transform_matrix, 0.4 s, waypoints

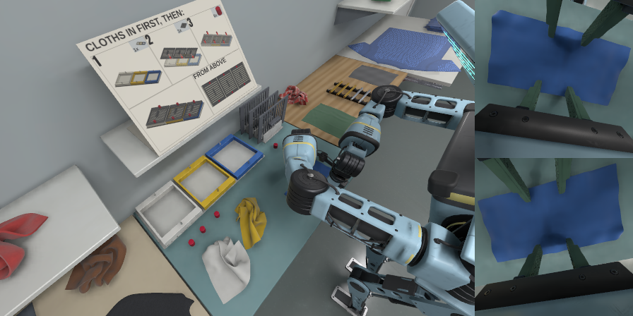R 401 49 23, 22 0 -98, 1 -100 1, 47. L 502 45 24, -24 1 -97, -1 100 1, 47. Base. Camera 280 601 821, 50 -41 -76, -71 -69 -9
right matrix: 0.976 0.007 0.216 0.401 0.008 -1.000 -0.005 0.049 0.216 0.006 -0.976 0.023; gripper: 0.047
left matrix: -0.971 -0.006 -0.237 0.502 -0.009 1.000 0.009 0.045 0.237 0.011 -0.971 0.024; gripper: 0.047
base: 0.000 0.000 0.000

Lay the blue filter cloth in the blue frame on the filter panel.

right matrix: 0.976 0.006 0.216 0.403 0.008 -1.000 -0.005 0.048 0.216 0.006 -0.976 0.018
left matrix: -0.971 -0.006 -0.237 0.501 -0.009 1.000 0.010 0.045 0.237 0.012 -0.971 0.017
